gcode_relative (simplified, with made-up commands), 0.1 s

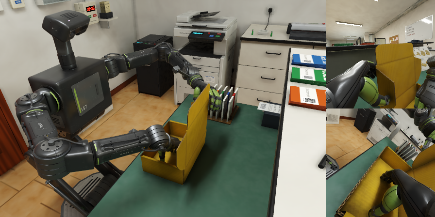R 489 -38 816, 1 2 -100, -3 100 2, 92, tips 15 -7 124, 21 99 125, 3 102 125, -13 100 122, -28 99 105. L 579 111 985, 22 -72 -65, -83 22 -52, 66, tips 14 -5 124, 21 -87 125, 4 -84 125, -13 -85 122, -28 -87 109. Base. Camera 798 -637 1460, -40 75 -52, 89 44 -5

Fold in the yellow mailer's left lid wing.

T1 G91 G1 X0.0 Y0.0 Z0.0 A0.0 B0.0 C0.0 S93.0
T1 M100 (middle) 0.5 -1.0 0.2
T2 G91 G1 X1.3 Y3.3 Z-0.2 A2.3 B0.3 C-3.1 S74.6
T2 M100 (thumb) 0.5 3.5 0.3
T2 M100 (middle) 0.0 -2.8 0.0
T2 M100 (ring) 0.0 -2.8 0.0
T2 M100 (little) 1.0 -0.7 0.0
